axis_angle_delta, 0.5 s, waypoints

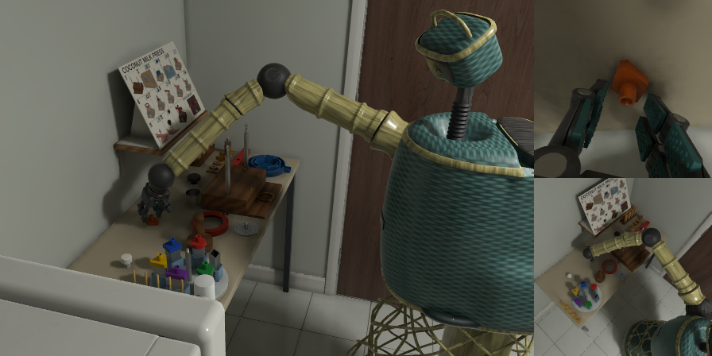R 969 -295 43, 36 -39 -85, 75 66 1, 44. Camera 427 1236 1005, 7 -89 -46, -100 -9 2

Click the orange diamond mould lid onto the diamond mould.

position: 0.0 0.0 0.0; rotation: 0.17 -0.98 0.09 0.1; gripper: 0.8
